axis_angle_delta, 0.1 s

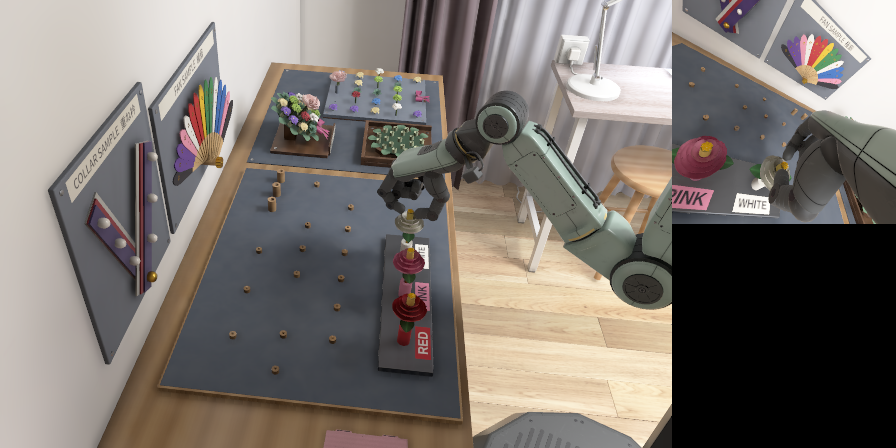R 506 23 123, 0 0 -100, 100 8 0, 8, tips 23 36 129, 24 74 131, 8 53 80, -13 51 70. Base. Camera 204 868 809, 37 -68 -63, -86 -50 4

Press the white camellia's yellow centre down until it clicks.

position: 0.1 -0.1 1.1; gripper: 0.7; thumb: -0.1 0.2 0.0; index: 0.0 0.0 0.0; middle: 0.0 0.0 0.7; ring: 0.0 -0.1 0.7
base: 0.0 0.0 0.0
